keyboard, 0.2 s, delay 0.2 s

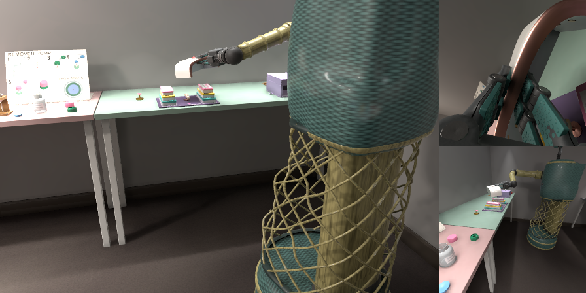R -101 213 1846, -73 14 67, 19 98 0, 16. Base. Camera 1233, 0 36 93, 100 1 0

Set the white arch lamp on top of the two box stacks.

> a17 f11 s15 e8 j2 x9
